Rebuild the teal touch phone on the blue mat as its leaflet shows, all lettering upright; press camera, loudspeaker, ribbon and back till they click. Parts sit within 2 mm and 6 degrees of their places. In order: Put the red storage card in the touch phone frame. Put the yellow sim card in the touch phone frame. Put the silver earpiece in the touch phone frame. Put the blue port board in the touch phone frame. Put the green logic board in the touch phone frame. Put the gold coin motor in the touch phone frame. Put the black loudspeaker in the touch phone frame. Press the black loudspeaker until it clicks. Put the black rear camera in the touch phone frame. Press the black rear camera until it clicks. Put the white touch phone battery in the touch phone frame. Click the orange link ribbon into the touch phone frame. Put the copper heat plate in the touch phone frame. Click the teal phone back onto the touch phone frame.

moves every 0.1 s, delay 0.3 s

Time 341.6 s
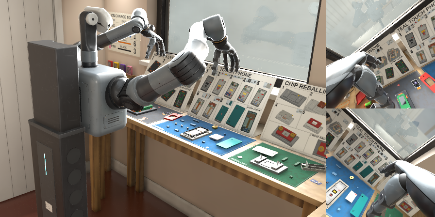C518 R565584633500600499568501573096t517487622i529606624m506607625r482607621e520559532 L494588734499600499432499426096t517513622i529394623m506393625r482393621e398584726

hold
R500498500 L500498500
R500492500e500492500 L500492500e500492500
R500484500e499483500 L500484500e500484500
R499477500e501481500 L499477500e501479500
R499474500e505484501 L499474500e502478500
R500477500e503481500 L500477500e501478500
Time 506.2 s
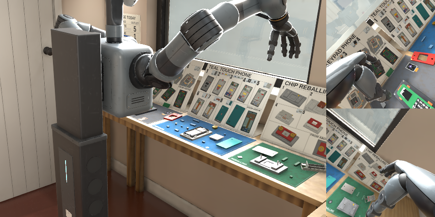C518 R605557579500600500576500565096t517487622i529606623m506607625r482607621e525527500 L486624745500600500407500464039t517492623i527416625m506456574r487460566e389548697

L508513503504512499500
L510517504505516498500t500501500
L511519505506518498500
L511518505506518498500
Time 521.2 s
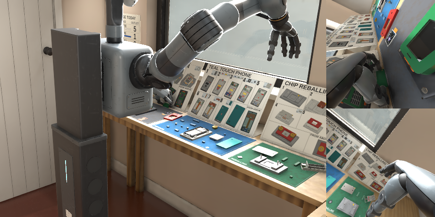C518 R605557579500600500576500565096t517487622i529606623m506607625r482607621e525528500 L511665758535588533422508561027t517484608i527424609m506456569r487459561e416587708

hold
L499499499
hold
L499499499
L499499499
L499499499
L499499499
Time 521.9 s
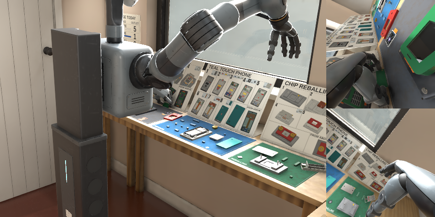C518 R605557579500600500576500565096t517487622i529606623m506607625r482607621e525528500 L511664758535588533422508562027t517484608i527424609m506456567r487458560e416587708

L499498499
L500496499
L499494499
L498492499
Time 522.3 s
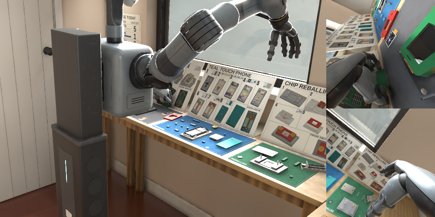C518 R605557579500600500576500565096t517487622i529606623m506607625r482607621e525528500 L511664758535588533422508561027t517484608i527424609m506456567r487458560e415587708

L496490498
L496487496
L495487496
L495488495
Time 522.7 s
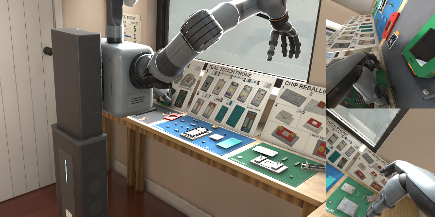C518 R605557579500600500576500565096t517487622i529606623m506607625r482607621e525528500 L510662757535588533422508561027t517484608i527424609m506456567r487458560e414585708

L497493497
hold
hold
L499497497502500499500
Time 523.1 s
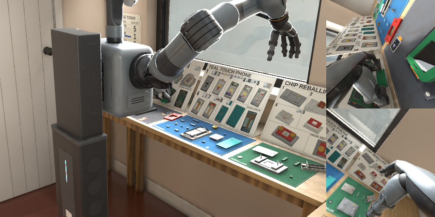C518 R605557579500600500576500565096t517487622i529606623m506607625r482607621e525528501 L508657756535588533422508561027t517484608i527424609m506456567r487458560e409581708

L496494492504499497500
L494491485506499494500e480484496
L492488480508499493500e476480494
L492488475509498492500e474480492
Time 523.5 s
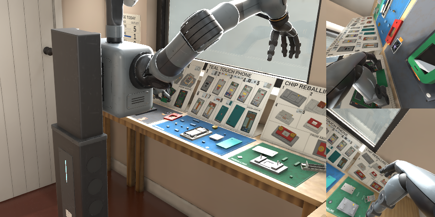C518 R606558579500600500576500565096t517487622i529606623m506607625r482607621e525528500 L508656755536587534422508562027t517484608i527424609m506456567r487458560e408581708

L493490472509498492500e478480492
L494491470509499492500e484477493
L495491469509499492500
L495493469508499493500
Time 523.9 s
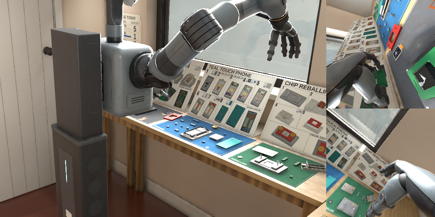C518 R605557579500600500576500565096t517487622i529606623m506607625r482607621e525527500 L506651747543579545421509561027t517484608i527424609m506456567r487458560e398573705

L496494470507499493500
L496495470508499493500
L495497467508498493500e497491497
L494498465509498493500e498495498
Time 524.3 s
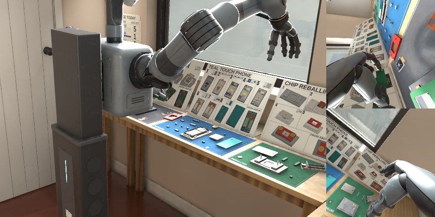C518 R605557579500600500576500565096t517487622i529606623m506607625r482607621e525527500 L503647734550567555421509560027t517484608i527424609m506456567r487458560e394561703

L496498464509499493500t502497499
L496500464509499492500
L496502464509499492500
L497503467508498493500
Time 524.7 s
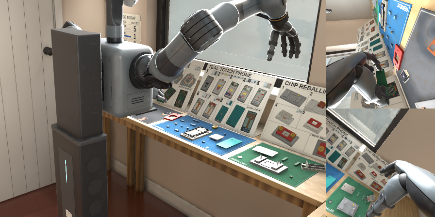C518 R605557579500600500576500565096t517487622i529606623m506607625r482607621e525528500 L502644720554554564420510559027t517484608i527424609m506456567r487458560e393557702

L498503473507498493500
Re500500500 L499504475507499494500e514514508
Re500500500 L499506474508499494500e526511513
L499507472509499493500e528517513
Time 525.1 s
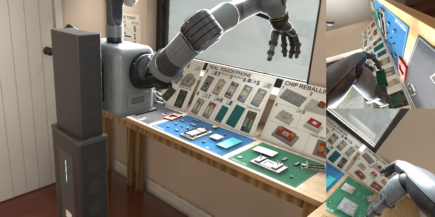C518 R605557579500600500576500565096t517487622i529606623m506607625r482607621e525528501 L501644706558539572420511559027t518484608i527424609m506456567r487458560e393562703

L498510473509499492500
L498512474509498492500
L499513477509498492500
L499514480509498492500
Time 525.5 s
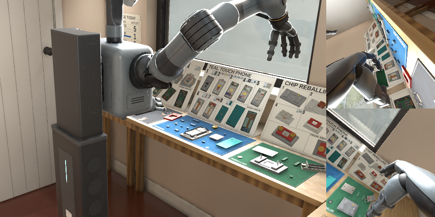C518 R605557579500600500576500565096t517487622i529606623m506607625r482607621e525527500 L500646694560524577420511559027t518484608i527424609m506456567r487458560e402568707

L500516483508499492500
L501517486508499493500
L501514491507499495500
L500509495505499496500
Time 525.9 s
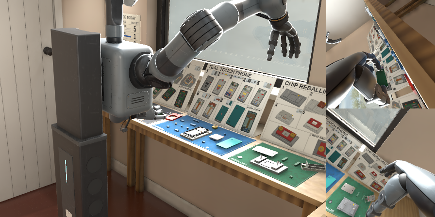C518 R605557579500600500576500565096t517487622i529606623m506607625r482607621e525527500 L500651685559507580420513558027t518484608i527424609m506456567r487458560e409584708

L500505497t499497499
L500502499
hold
hold
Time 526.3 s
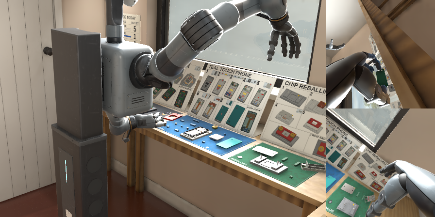C518 R605557579500600500576500565096t517487622i529606623m506607625r482607621e525527500 L500656680558493581420513558027t518484608i527424609m506456567r487458560e413596705

hold
L500502501e504500501
L499504501
L499505501
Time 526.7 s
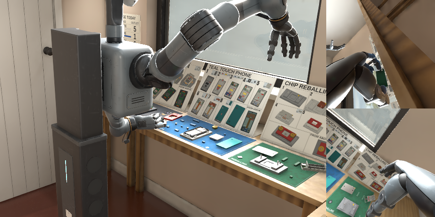C518 R605557579500600500576500565096t517487622i529606623m506607625r482607621e525527500 L500657680558493581420514558027t517484608i527424609m506456567r487458560e413597705

L499505500
L499504500
L499504501
L499505501
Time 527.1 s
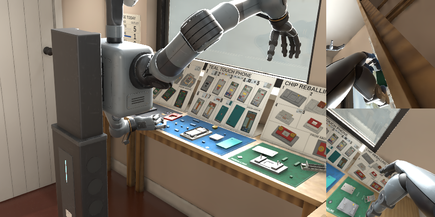C518 R605557579500600500576500565096t517487622i529606623m506607625r482607621e525528500 L500658680558493581420513558027t517484608i527424609m506456567r487458560e414597705

L499504500
L499503500
L499502501
L499502501
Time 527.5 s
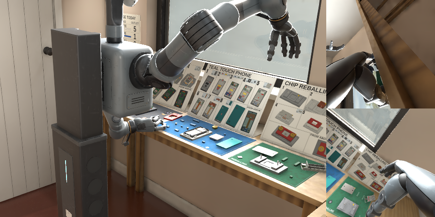C518 R605557579500600500576500565096t517487622i529606623m506607625r482607621e525528500 L500660681558493581420513558027t517484608i527424609m506456567r487458560e414598704

L499502501
L500502500
L500502500
hold
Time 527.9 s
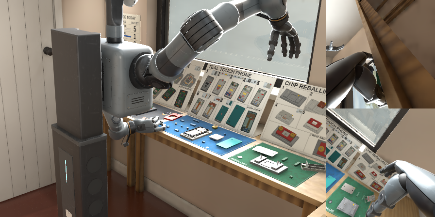C518 R605557579500600500576500565096t517487622i529606623m506607625r482607621e525528500 L499661681558493581420513558027t517484608i527424609m506456567r487458560e414599704

L500501500
L500502500
L500502500
L500500500
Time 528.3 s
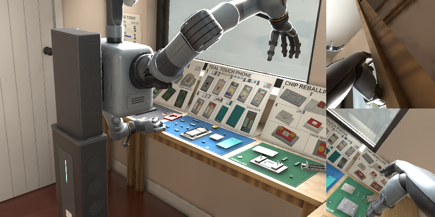C518 R605557579500600500576500565096t517487622i529606623m506607625r482607621e525528500 L499662681558493581420514558027t517484608i527424609m506456567r487458560e414599704

hold
hold
hold
hold
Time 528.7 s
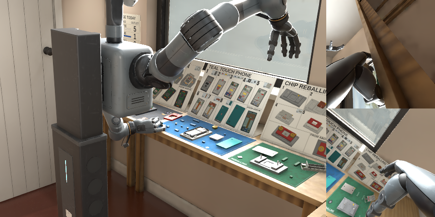C518 R605557579500600500576500565096t517487622i529606623m506607625r482607621e525528500 L499662681558493581420514558027t517484608i527424609m506456567r487458560e414599704

hold
L499500499t501498499i500503499
L498500499t500499500i500501500
L498500498t500501500i500499500
Lt500502500i500498500
L499499498t500503501i500497501
L498499498t500503502i500497502
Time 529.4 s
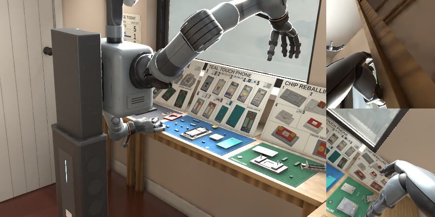C518 R605557579500600500576500565096t517487622i529606623m506607625r482607621e525528500 L499662681558493581420514558027t517483608i527423609m506456567r487458560e414599704

Lt500506506i501495506m500500502r500501502
Lm500500505r500501504
Lm500500506r500501505
Lt500500501i500500501m500500505r500500504
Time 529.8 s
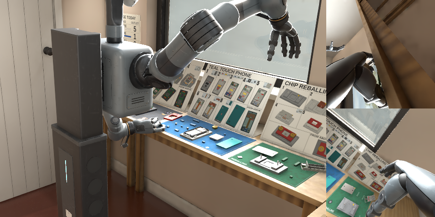C518 R605557579500600500576500565096t517487622i529606623m506607625r482607621e525528500 L498662680558493581420514558032t517487609i527420611m506456567r487458560e414600704

Lm500500503r500500503
Lm500500502
Lt500497496i500503496
L500498500t500491493i499508493
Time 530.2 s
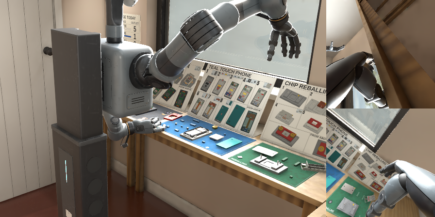C518 R605557579500600500576500565096t517487622i529606623m506607625r482607621e525528500 L498662680558493581420513558038t517491614i527417616m506456573r487460565e414600703

L500496500t500488494i499512494
L500493500t500490497i499511497
L500490500t500490499i499510499
L500487500t500493500i499505500
L500486500t500499500i500501500
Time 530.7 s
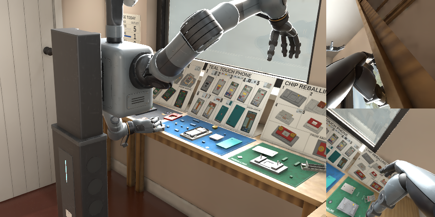C518 R605557579500600500576500565096t517487622i529606623m506607625r482607621e525528500 L498661680558493581420513558025t517482608i527425610m506456575r487460566e413599704

L502489500499502502500t501500499i500505498m500500499r500500499
L504493501499504506500t500504500i500502500m500500501r500500501
L506494501499506510500t500498500r500500501
L508493501498508512500t501493498i500506498m500500499r500500499
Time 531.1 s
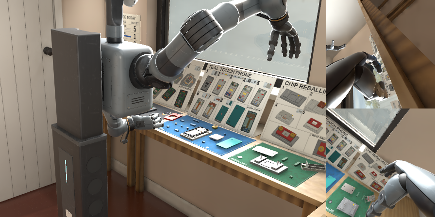C518 R605557579500600500576500565096t517487622i529606623m506607625r482607621e525528500 L498656680558493581420513558012t517473608i526434609m506456575r487460566e412596705

L508492501498509513500t500499500i500499500m500500499r500501500
L508492501498509514500t500499500i500501500r500501500
L507493501498508513500i500496502m500500501r500500501
L506494500498507511500i500498501e511468506
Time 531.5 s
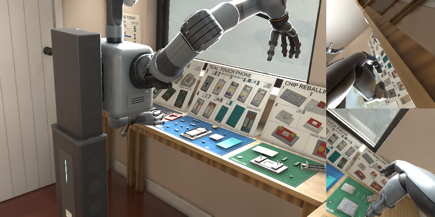C518 R605557579500600500576500565096t517487622i529606623m506607625r482607621e525528500 L501653680565503576424505565009t518472607i525438608m506456575r487460567e410586707

L506496499498507509500t499500501e531464509
Re499497501 L506497498497506508500e547459508
L505497501499505508500t500501500e556456503
L503497503500505508500e554456497
